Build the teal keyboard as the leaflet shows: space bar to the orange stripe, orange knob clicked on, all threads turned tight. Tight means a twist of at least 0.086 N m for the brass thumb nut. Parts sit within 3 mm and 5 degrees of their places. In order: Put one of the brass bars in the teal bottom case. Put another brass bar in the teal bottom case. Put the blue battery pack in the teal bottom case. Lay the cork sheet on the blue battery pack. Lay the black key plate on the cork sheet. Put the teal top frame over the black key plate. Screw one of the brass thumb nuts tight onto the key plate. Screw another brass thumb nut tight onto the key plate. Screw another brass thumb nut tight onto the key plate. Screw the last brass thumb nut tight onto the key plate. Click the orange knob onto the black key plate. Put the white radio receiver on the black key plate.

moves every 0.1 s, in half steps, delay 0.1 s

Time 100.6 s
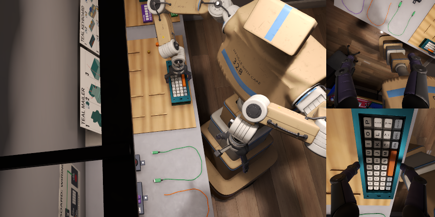C565 R505893472501600501599499511094t500444646i500554647e486797515 L549790339500600500445500583126t500575646i500426647e602720327

R501496503
R502500501
R503500499
R503500499
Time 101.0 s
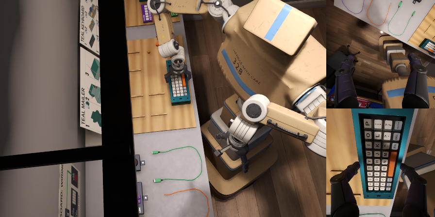C565 R505894472501600501599499511094t500444646i500554647e487796515 L548790339500600500445500583126t500575646i500426647e602720327

hold
R502500501
R502500501
R503500499
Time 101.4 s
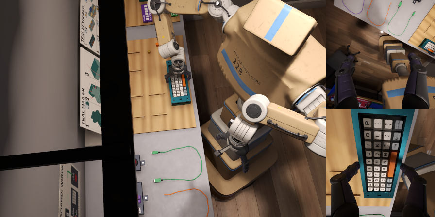C565 R505894472501600501599499511094t500444646i500554647e487797515 L548790339500600500445500583126t500575646i500426647e602720327

R503500499500502500500
hold
R502498501501502498500
R502500501
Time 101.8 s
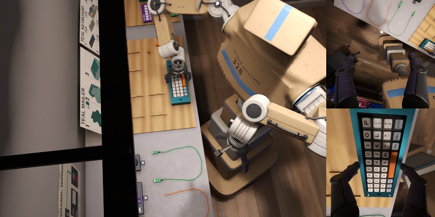C565 R505895472501600501600499510094t500444646i500554647e487797515 L548790339500600500445500583126t500575646i500426647e602720327

R501500498
R501500498
R503500499498500499500
R503500499
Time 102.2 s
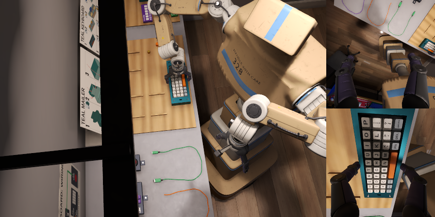C565 R505896472502600501600498509094t500444646i500554647e487798514 L549790339500600500445500583126t500575646i500426647e602720327

R502500501501498498500
R503500499
R503500499
R503500499501500498500
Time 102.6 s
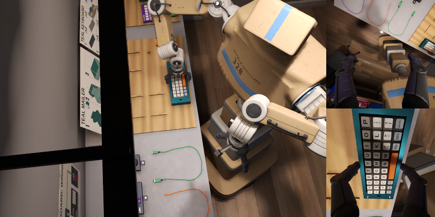C565 R505897472503600501599497510094t500444646i500554647e487798514 L548790339500600500445500583126t500575646i500426647e602720327

R502500501501502498500
hold
R503502499500502500500
R504502501499502502500
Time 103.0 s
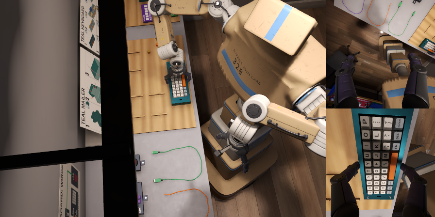C565 R505897472503600502600497509094t500444646i500554647e487798514 L549790339500600500445500583126t500575646i500426647e602720327

R504502501499500504500
R504502501500498507500
R503500499500498507500
R503500499499496504500
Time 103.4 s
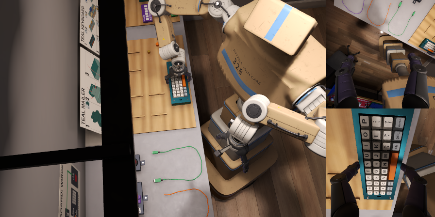C565 R505897472499600501600500509094t500444646i500554647e487799514 L549790339500600500445500583126t500575646i500426647e602720327

R502496501500500500500
hold
hold
R503498499
